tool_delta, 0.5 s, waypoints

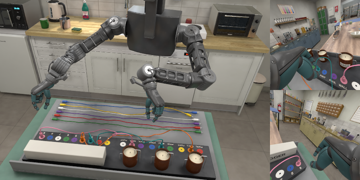R -439 714 817, -3 94 -33, -86 -19 -48, 10, tips 15 29 124, 15 65 125, 6 43 74, -10 40 66. L 101 715 760, -14 94 -31, -67 14 73, 10, tips 15 -29 124, 15 -65 125, 6 -43 74, -10 -40 66. Base. Camera 899, 2 59 81, 100 -3 0

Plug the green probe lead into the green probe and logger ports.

R437444514492449451499t500501500i500500500m500500500r500500499 L351440479507443543499t500500500i500501500m500500499r500500499 B500500500
